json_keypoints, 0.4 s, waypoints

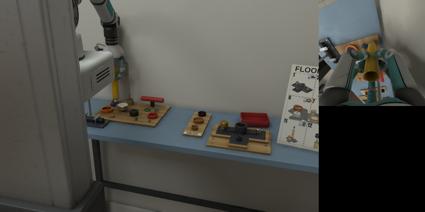R 759 161 908, -1 0 -100, 29 -96 0, 27, tips 0 -22 146, 21 -7 146, 13 17 147, -13 17 147, -21 -7 146. Base. Camera -592 -443 1356, 89 26 -38, 27 -96 -2
{"arm": {"points": [759.4, 161.2, 1027.6, 751.9, 183.5, 907.6, 765.5, 138.4, 907.6], "thumb": [0.0, -21.9, 146.4], "index": [21.0, -6.9, 146.3], "middle": [12.7, 17.5, 146.8], "ring": [-12.6, 17.0, 146.6], "little": [-20.9, -6.8, 146.4]}, "base": [0.0, 0.0, 0.000]}

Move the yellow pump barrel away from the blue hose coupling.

{"arm": {"points": [740.2, 152.0, 1092.8, 735.1, 166.3, 972.8, 743.8, 137.3, 972.8], "thumb": [0.0, -7.9, 139.4], "index": [2.0, -0.9, 135.3], "middle": [0.7, 1.4, 135.8], "ring": [-0.6, 1.0, 135.6], "little": [-1.9, -0.9, 135.4]}, "base": [0.0, -0.1, 0.000]}
